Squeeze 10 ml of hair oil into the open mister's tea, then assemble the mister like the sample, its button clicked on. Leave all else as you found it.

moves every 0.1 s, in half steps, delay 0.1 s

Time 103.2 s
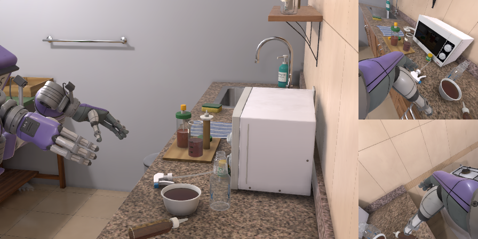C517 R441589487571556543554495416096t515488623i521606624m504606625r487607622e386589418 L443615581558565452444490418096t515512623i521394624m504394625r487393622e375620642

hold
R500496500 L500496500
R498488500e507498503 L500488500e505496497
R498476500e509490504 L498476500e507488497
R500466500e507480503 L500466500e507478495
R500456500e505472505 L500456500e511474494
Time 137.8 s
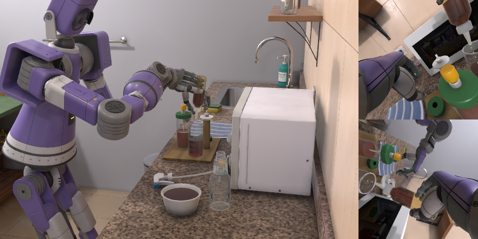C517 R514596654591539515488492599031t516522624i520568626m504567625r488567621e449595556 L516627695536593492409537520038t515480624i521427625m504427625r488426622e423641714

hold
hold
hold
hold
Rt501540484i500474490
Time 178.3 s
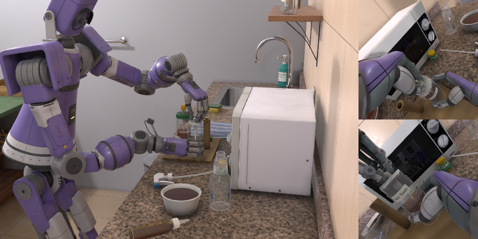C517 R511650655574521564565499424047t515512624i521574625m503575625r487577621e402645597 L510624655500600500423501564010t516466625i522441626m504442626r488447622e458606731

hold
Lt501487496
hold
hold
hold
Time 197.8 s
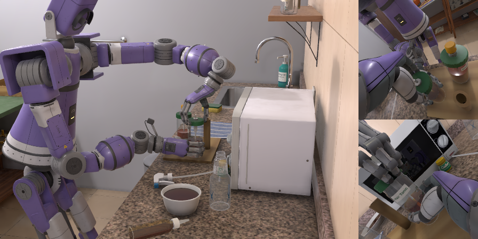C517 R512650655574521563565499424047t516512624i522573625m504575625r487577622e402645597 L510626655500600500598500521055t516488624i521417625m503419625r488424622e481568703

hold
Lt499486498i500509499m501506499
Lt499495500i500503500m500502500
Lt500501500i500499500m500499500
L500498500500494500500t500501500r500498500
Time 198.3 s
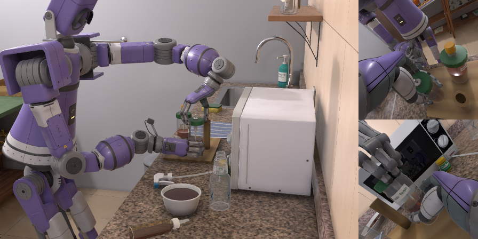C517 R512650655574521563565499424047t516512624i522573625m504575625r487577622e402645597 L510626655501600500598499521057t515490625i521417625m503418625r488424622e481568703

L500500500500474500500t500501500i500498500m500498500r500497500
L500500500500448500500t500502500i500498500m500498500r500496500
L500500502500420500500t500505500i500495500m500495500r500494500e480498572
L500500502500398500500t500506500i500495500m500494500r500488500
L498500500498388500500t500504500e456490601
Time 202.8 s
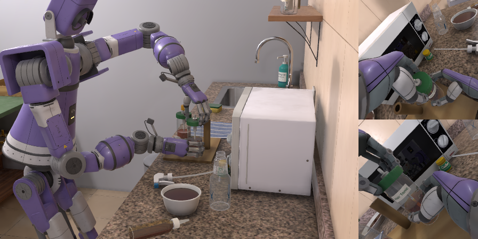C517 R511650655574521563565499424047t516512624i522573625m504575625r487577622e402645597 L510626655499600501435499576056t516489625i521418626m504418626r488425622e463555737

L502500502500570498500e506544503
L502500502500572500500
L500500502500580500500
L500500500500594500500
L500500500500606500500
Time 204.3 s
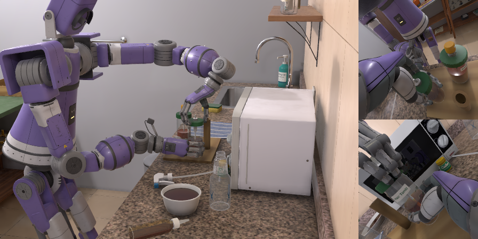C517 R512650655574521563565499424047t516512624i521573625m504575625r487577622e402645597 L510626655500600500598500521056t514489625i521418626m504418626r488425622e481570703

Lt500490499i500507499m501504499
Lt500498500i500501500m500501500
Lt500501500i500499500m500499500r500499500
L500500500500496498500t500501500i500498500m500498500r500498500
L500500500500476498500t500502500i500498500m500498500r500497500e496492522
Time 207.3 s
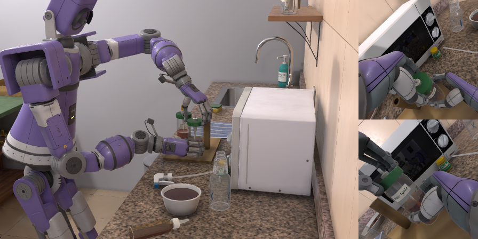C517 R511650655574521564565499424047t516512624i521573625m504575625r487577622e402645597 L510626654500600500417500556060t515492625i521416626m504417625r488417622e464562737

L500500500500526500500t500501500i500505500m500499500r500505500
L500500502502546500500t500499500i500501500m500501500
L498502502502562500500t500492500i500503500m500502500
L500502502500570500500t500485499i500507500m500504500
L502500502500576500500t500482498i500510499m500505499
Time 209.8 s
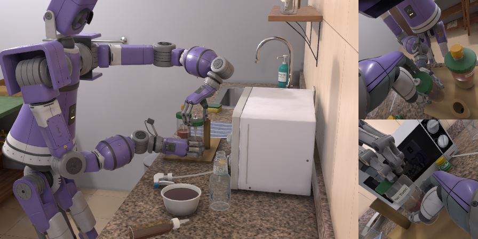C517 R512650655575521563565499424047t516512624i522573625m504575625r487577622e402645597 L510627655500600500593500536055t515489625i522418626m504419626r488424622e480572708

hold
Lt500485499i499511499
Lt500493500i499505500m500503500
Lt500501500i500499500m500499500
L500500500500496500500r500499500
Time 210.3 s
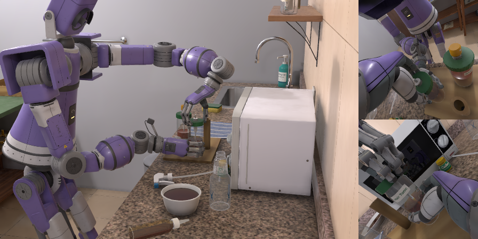C517 R512650655574521563565499424047t516512624i522573625m504575625r487577622e402645597 L510627655500600500594500535057t515490625i521417626m504419626r488424622e480572707

L500500502500478500500t500501500i500498500m500498500r500498500
L500500502500454500500t500502500i500498500m500498500r500497500
L500500502500428500500t500504500i500496500m500496500r500495500e477494567
L498498500500410500500t500506500i500494500m500493500r500488500
L498498500500402500500i500496500m500495500r500489500
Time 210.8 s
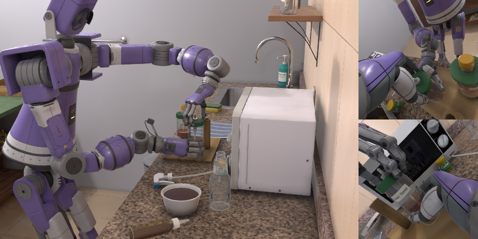C517 R511650655574521564565499424047t516512624i522573625m504575625r487577622e402645597 L510627655500600501573499568064t515493625i522413626m504414626r488420622e478572715

L498500500500398500500t500502500e455490585
L498498500498400500500
L498498498498400500500
L498498498498408500500
L500498498498416500500e474472530
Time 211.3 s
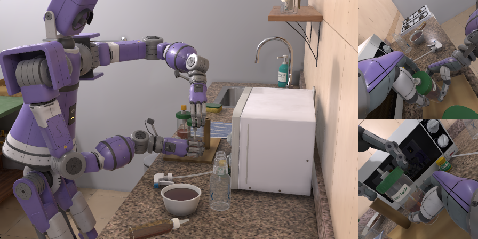C517 R511650655574521564565499424047t516512624i522573625m504575625r487577622e402646597 L510627655500600501491499600071t515496625i522410626m504410626r488410622e467569735

L500498498498418500500
L498500498500422500500
L498502498500420500500e500516502
L500500498500412500500e510532492
L504500499498404500500
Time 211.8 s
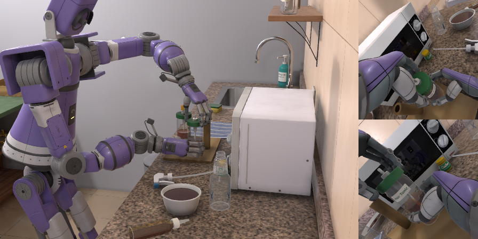C517 R511650655574521564565499424047t516512624i522573625m504575625r487577622e402645597 L509627655499600501426499567071t515496625i522410626m504410626r488410622e463565739

L504498499498416498500
L502498498500434498500
L502500500500464500500
L502500500500486500500
hold
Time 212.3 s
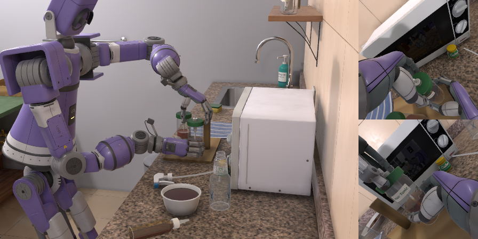C517 R511650655574521564565500424047t516512624i521573625m504575625r487577622e402646597 L510627654500600499401500517071t515496625i522410626m504410626r488410622e468569733

hold
Lt500499500i499501500m500502500r500502500
Lt500496500i499503500m500505500r500504500
Lr500504500
Lt500496500i500503500m500505500r500505500
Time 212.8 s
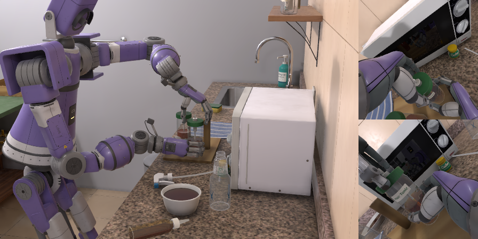C517 R511650655574521564565499424047t516512624i521573625m504575625r487577622e402646597 L510626654500600500401500517067t515494625i521412626m504413626r488413622e468569733

Lt500497500i500503500m500505500r500505500
L500500500500504500500t500497500i500503500m500506500r500505500
L500500500500518500500t500497500i500503500m500506500r500505500
L498500500500534500500t500501500i500503500m500500499r500505500
L498500500500542500500i500504500r500505500e481492523
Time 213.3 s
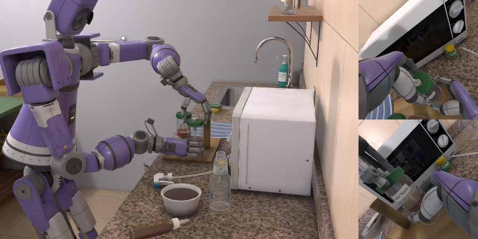C517 R511650655574521564565499424046t516512624i521573625m504575625r487577622e402646597 L510626654500600500403500526058t515491625i521416626m503419626r488420622e468569733

L500502500500542500500r500505500
L500500500500542500500t500496500i500501500m501502500r500501500
L500502502500542500500t500489500i500504500m501505500
L500500502500542500500t501482498i500508499m500506499
L500500502500544500500t500483498i500509499m500506499r500499500
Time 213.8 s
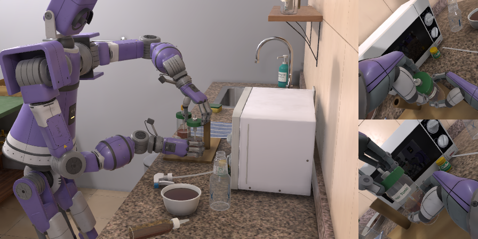C517 R511650655574521563565499424046t516512624i522573625m504575625r487577622e402645597 L510627655500600500423500564056t516489625i521418626m504419625r488424622e463568739

L500500500500544500500t500483498i500511499m500508499r500501500
L500500500500542500500
L500500500500542500500t499484498m501509499
L500500500500544500500
L500500500500544500500
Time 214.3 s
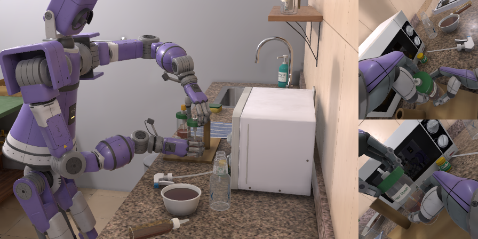C517 R511650655574521563565499424046t516512624i522573625m504574625r487577622e402645597 L510627655500600500450500586055t516489625i521418626m504419626r488424622e462568740

L498500502500542500500
L498500502500544500500e511502488
L500500500500544500500
L500500500502544500500
L500500500502544500500
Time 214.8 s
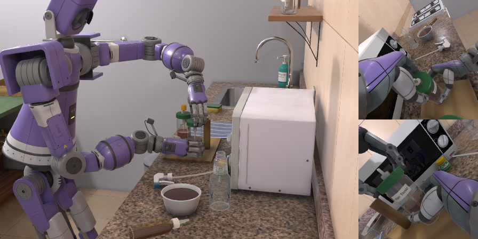C517 R511650655574521563565499424046t516512624i522573625m504574625r487577622e402645597 L510627655500600500486500599055t516489624i521418626m504420626r488425622e464570737

L500500500500544500500
L500500502500540500500
L500500502500526500500
hold
hold
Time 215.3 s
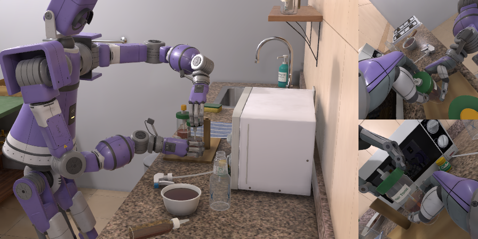C517 R512650655575521563565499424046t516512624i522573625m504574625r487577622e402645597 L510627655500600500518500598055t517489625i520418626m504420626r488425622e468572732

Lt497483498
hold
hold
hold
hold
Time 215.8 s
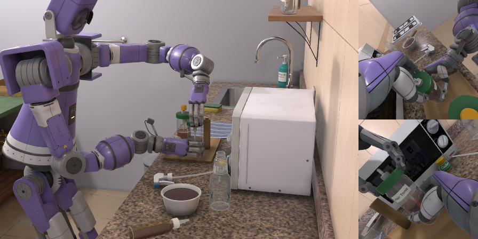C517 R511650655575521563565499424046t516512624i522573625m504574625r487577622e402645597 L510627655500600500517500599055t517489625i520418626m504420626r488425622e468572732

hold
hold
Lt496483498i501511499
hold
hold
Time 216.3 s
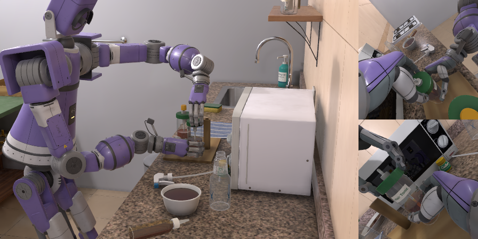C517 R511650655575521563565499424046t516512624i522573625m504574625r487577622e402645598 L510627655500600500517500599055t516489625i521418626m504420626r488425622e468572732

hold
hold
hold
hold
hold
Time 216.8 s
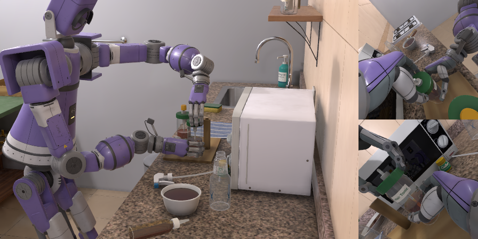C517 R512650655575521563565499424046t516512624i522573625m504574625r487577622e402645598 L510627655500600500517500599055t516489625i521418626m504420626r488425622e468572732

hold
hold
hold
hold
hold
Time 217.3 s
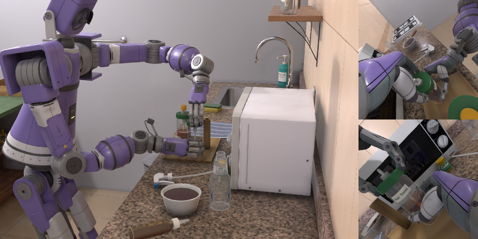C517 R512650655575521563565499424046t516512624i522573625m504574625r487577622e402645598 L510627655500600500517500599055t516489625i521418626m504420626r488425622e468572732

hold
hold
hold
hold
hold
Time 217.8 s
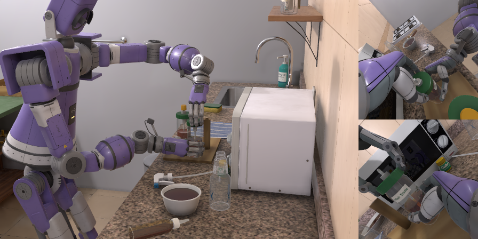C517 R512650655575521563565499424046t516512624i522573625m504574625r487577622e402645598 L510627655500600500517500599055t516489625i521418626m504420626r488425622e468572732

hold
hold
hold
hold
Lt498491499i500506500m500505499
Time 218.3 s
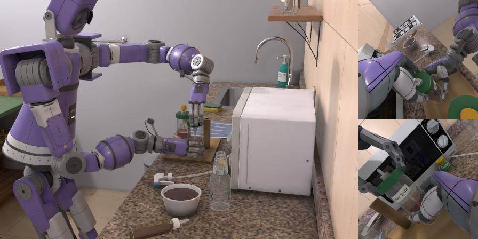C517 R512650655575521563565499424046t516512624i522573625m504574625r487577622e402645598 L510627655500600500517500599055t516489625i521418626m504420626r488425622e468572732

Lt500499500i500501500m500501500
Lt500501500i500499500m500499500r500499500
L500496500t500501500i500498500m500498500r500498500
L500478500t499502500i500498500m500498500r500497500
L500458500t500503500i500498500m500498500r500496500
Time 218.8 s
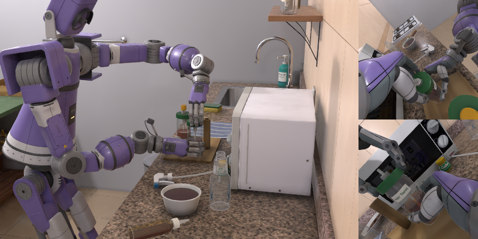C517 R512650655575521563565499424046t516512624i522573625m504574625r487577622e402645597 L510626655500600500517500598059t516491625i521416626m504417626r488423622e468572732

L500448500t499507500i500493500m500491500r500489500e500472502
L500454500t499505500i500495500m500492500r500487500
L500474500m500495500
hold
L500500500
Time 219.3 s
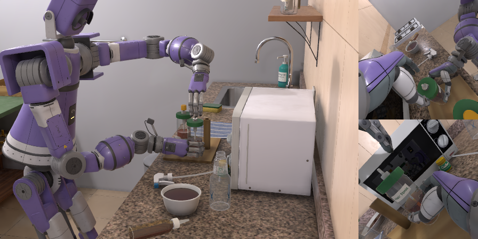C517 R511650655574521564565499424046t516512624i522573625m504574625r487577622e402645597 L510616655500600500518500598072t515497625i521410626m503409626r488409622e468568732

hold
L500498500t500499500m501501500r500501500
Rt500522497i499489498m500493499 L498488512500494500500t500493500i500506500m501507500r500506500
Rt500517498i499491499m500494499r500498500 L497474528500488500500t500489500i500510500m500512500r500511500
Rt500514498i499493499m500495499 L493476560500478500500t500489500i500510500m500512500r500511500
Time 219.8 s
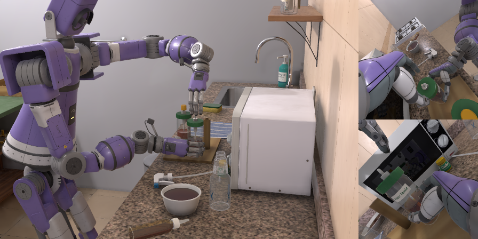C517 R512650655574521564565500424047t516512624i521573625m504574625r487577622e402645597 L510614657500600500515500599065t515493625i521413626m504413626r488412622e468567733

Rt500513499i500494499m500495499 L489490590500466500500t500490500i500510500m500505500r500510500
Rt500511499 L485498607500458500500t500497500i500505500m500505500r500505500
Rt500510499i500495499m500496499r500499500 L485500611500456500500t500498500i500504500r500503500
L485500611500454500500m500502499
Rt500510499i500496499 L485504611500454502500t500496499i500504499m500501499
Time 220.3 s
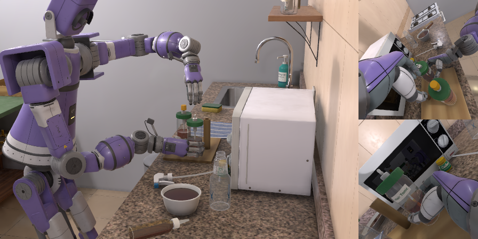C517 R511650655574521564565499424048t516511624i521573625m504574625r487577622e402645597 L506612682500600500481500598044t515484625i521425626m504425626r488424622e450567750

Rt500509500 L487528599500450500500t500498500i500500499
L490560582500448500500i500499500
Ri500497500m500497500 L494586550500450502500
L498604522502454502500
L499610504502458500500
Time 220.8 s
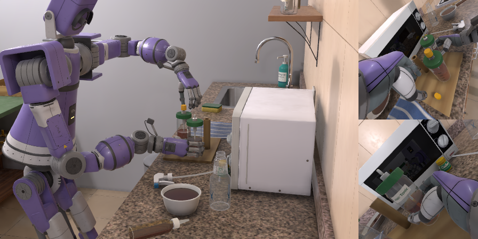C517 R511650655574521564565499424048t516510625i521573625m504574626r487577622e402645597 L503626702499600499439500580042t515481625i521425625m504425625r488424622e429570761

L500610498500460498500
L501592496498470498500
L499568496500484500500
L500540498500494500500
L500514500
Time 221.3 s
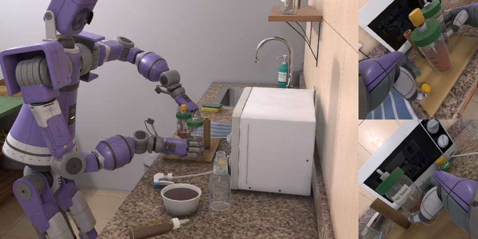C517 R511650655574521564565499424048t516510625i521573626m504574626r487577622e402645597 L503649702499600500421500561042t515481625i521425626m504425625r488424622e431573761

L500502500
L500500500
hold
hold
L500510500t500499500i500502500r500502500
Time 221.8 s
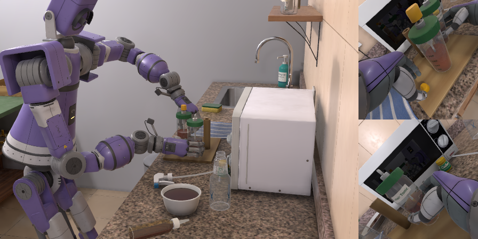C517 R511650655574521564565499424048t516510625i521573626m504574626r487577622e402645597 L503650702500600499421500561042t515481625i521425626m504425625r488424622e431573760

Rt500513499i500494499m500495499r500498499 L500518498t500495500i500505500m500504501r500506500
Rt500519498i499491498m500494498r500497499 L500522498i500505500
Rt501522497i499489498m500493498 L500520498t500495500i500506500m500505500r500506500
L500518500t500495500i500506500m500506500r500506500
L500516500t500495500i500506500m500506500r500506500
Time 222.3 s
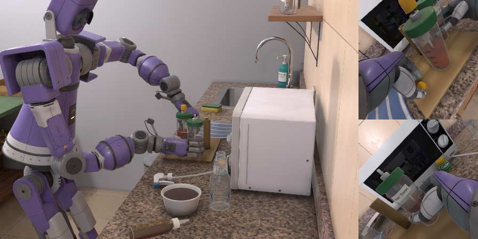C517 R511650655574521564565499424047t516511625i521572625m504574625r487576621e402645597 L503655702500600499421500561031t515476625i521431626m504430626r488431622e433574760

L500516500t500495500i500506500m500505500r500506500
L500512500t500495500i500506500m500506500r500506500
L500506500500498500500t500495500i500506500m500506500r500506500
Lt500495500i500506500m500506500r500506500
Lt500498499i500502499m500501499r500505499
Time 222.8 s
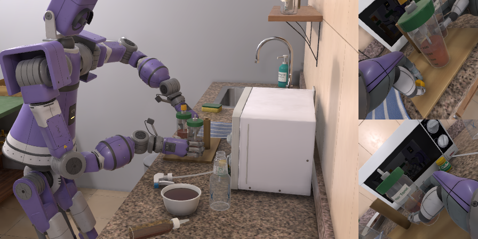C517 R511650655574521564565499424047t516511625i521572625m504574625r487576621e402645597 L503657702500600499420500560016t515471625i521440626m504439626r488442622e434575759

Lt500491497i500505498m500502498
Lt501484495i499507497m500503498
L502496500t501481494i499510496m500505498
L502476500
L500450500i499511497m501506498r500501500
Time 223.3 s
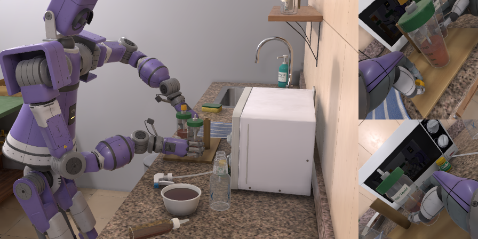C517 R511650655574521564565499424047t516511625i521572625m504574625r487576621e402645597 L503657702499600499420500560014t515468624i521440625m504438625r488445621e434575759

L500424500i499511497
L500406500
L500398500
L500396498
L502398490
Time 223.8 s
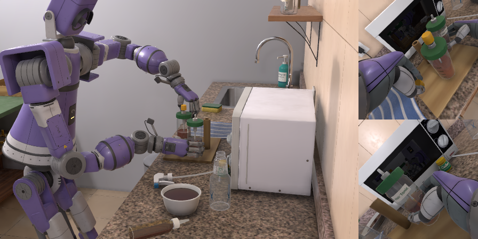C517 R511650655574521564565499424047t516511625i521572625m504574625r487576621e402645597 L503634702500600499420500560014t515468624i521440626m504438626r488445621e428571762

L503402476
L505418452
L508434426
L511454410
L511464400e581492463
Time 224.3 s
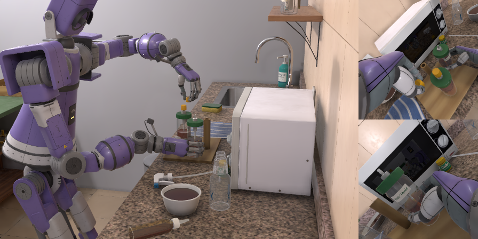C517 R511650655574521564565499424047t516511625i521572625m504574625r487576621e402645597 L505612690500600499420500560014t515468624i521440626m504438626r488446621e433569760

L509470400e580486456
L509472400
L510472398
R500500500500498500500 L511482402
L508510428
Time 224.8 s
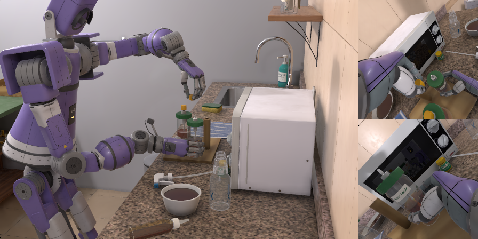C517 R511650655574521564565499424047t516511625i521572625m504574625r487576621e402645597 L507604663499600500420500560014t515468624i521440626m504438626r488445621e454567747

L505542454
L502556480
L499550494
L500528500t502484495i500511496
L500510502
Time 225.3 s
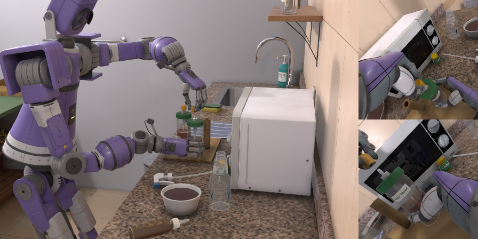C517 R511650655574521564566499425047t516511625i521572625m504574625r487576621e402645597 L508614655499600499420500560014t515468624i521440626m504438626r488446621e462570740

hold
hold
hold
hold
L504502499
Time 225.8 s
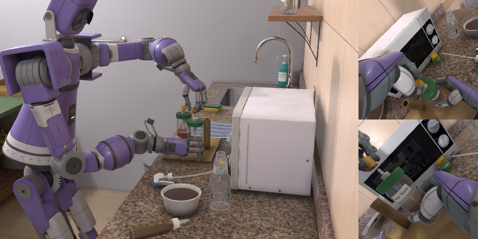C517 R511650655574521564566499425047t516511625i521572625m504574625r487576621e402645597 L508615655500600499420500560014t515468624i522441626m504438626r488446621e462570740

L509504498e505494495
L509504496
L509502496
L504506499
L502508500
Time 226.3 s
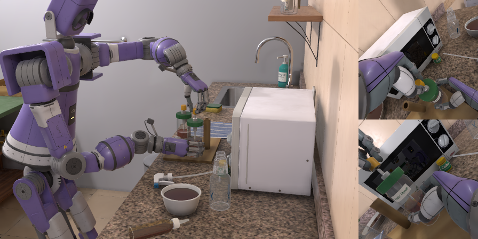C517 R511650655574521564566499425047t516511625i521572625m504574625r487576621e402646597 L510616654500600499420500560014t515468624i522441626m504438626r488445621e463570739

L500510500
L500510500
L498512500
L500500500
hold
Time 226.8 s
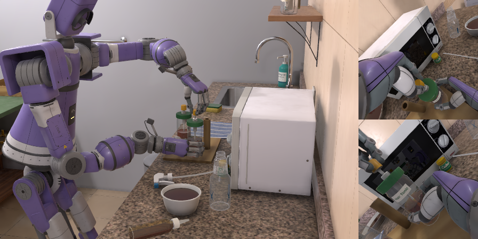C517 R511650655574521564566499425047t516511625i521573626m504574625r487576621e402646597 L510617654500600499420501560014t515468624i522441625m504439625r488446621e463570739

hold
Lt503484495m500506497
hold
hold
hold
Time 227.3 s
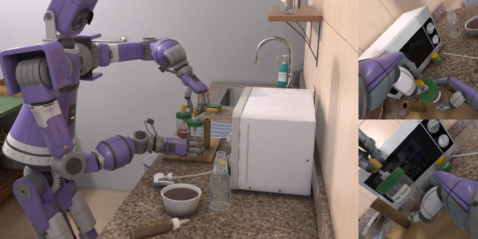C517 R511650655574521564566499425047t516511624i521573626m504574625r487576621e402646597 L510617654500600499420500560014t517469624i522441626m504439625r488446621e463570739

hold
hold
hold
hold
hold
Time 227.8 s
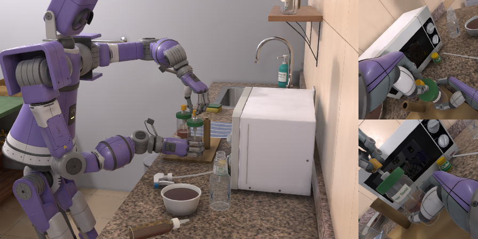C517 R511650655574521564566499425047t516511624i521572626m504574625r487576621e402646597 L510617654500600499420500560013t517469624i522441626m504439625r488446621e463570739

hold
hold
hold
hold
Lt500483495m500505499
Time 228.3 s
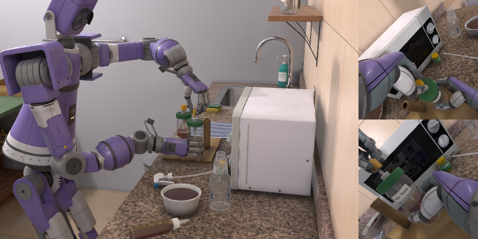C517 R511650655574521564566499425047t516511624i521572626m504574625r487576621e402646597 L510617654500600499420500560013t517469624i522441626m504439625r488446621e463570739

hold
hold
hold
hold
hold
